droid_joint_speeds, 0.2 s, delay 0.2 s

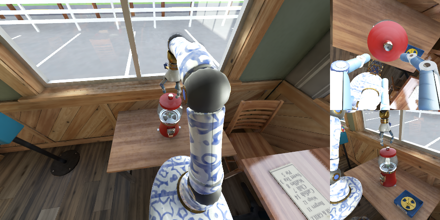R joints -19 18 -19 81 7 81 98, 522 35 469, 0 1 -100, -15 -99 -1, 78, tips 0 -46 146, 41 24 147, -41 24 147. Torso joints 582. Base. Head -7 49. Camera 19 142 884, 66 -8 -75, -12 -99 0

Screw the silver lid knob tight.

[-0.13, -0.66, 0.06, 0.74, -0.22, -0.13, 0.21, 0.44, 0.000, 0.000, 0.000, 0.000, 0.000, 0.000, 0.000, 0.000, 0.000, 0.000, 0.000, 0.000, 0.00, 0.00, 0.00]
